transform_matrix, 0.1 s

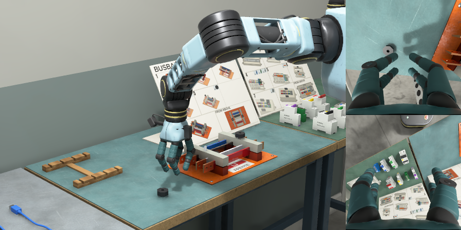R 519 -178 1139, 0 0 -100, 0 100 0, 112, tips 19 -66 131, 19 66 131, -19 66 131, -19 -66 131. L 227 504 924, 0 0 -100, 53 -85 1, 21, tips 19 19 131, 19 -19 131, -19 -19 131, -19 19 131. Base. Camera -1103 994 1511, 90 -32 -30, -34 -94 0
right matrix: -1.000 0.000 -0.002 0.519 0.000 1.000 -0.001 -0.178 0.002 -0.001 -1.000 1.139; gripper: 0.112; thumb: 0.019 -0.066 0.131; index: 0.019 0.066 0.131; middle: -0.019 0.066 0.131; ring: -0.019 -0.066 0.131
left matrix: 0.847 0.532 0.002 0.227 0.532 -0.847 -0.005 0.504 -0.001 0.005 -1.000 0.924; gripper: 0.021; thumb: 0.019 0.019 0.131; index: 0.019 -0.019 0.131; middle: -0.019 -0.019 0.131; ring: -0.019 0.019 0.131
base: 0.000 0.000 0.000

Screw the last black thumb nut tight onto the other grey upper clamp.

left matrix: 0.667 0.745 0.004 0.215 0.745 -0.667 0.003 0.542 0.005 0.001 -1.000 0.917; gripper: 0.022; index: 0.019 -0.018 0.131; middle: -0.019 -0.019 0.132
